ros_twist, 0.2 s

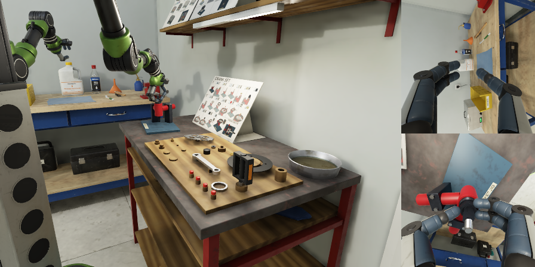R 669 -94 991, 1 0 -100, -94 34 0, 21, tips 0 -21 129, 12 17 130, -12 17 130. L 611 413 1241, 90 33 -30, -29 -10 -95, 30, tips 0 24 145, 12 -23 146, -12 -23 146. Base. Camera -504 -705 1223, 91 29 -30, 31 -95 1

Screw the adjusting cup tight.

right_twist: {linear: {x: -0.006, y: -0.002, z: -0.004}, angular: {x: -0.01, y: 0.03, z: -1.78}}
right_gripper: {position: 0.005}
right_thumb: {thumb_x: 0.000, thumb_y: 0.008, thumb_z: -0.005}
right_index: {index_x: 0.000, index_y: 0.000, index_z: 0.000}
right_middle: {middle_x: 0.000, middle_y: -0.011, middle_z: -0.003}
left_twist: {linear: {x: -0.001, y: -0.002, z: 0.001}, angular: {x: 0.00, y: 0.00, z: 0.00}}
left_gripper: {position: 0.030}
left_thumb: {thumb_x: 0.000, thumb_y: 0.000, thumb_z: 0.000}
left_index: {index_x: 0.000, index_y: 0.000, index_z: 0.000}
left_middle: {middle_x: 0.000, middle_y: 0.000, middle_z: 0.000}
cmd_vel: {linear: {x: 0.000, y: 0.000}, angular: {z: 0.00}}
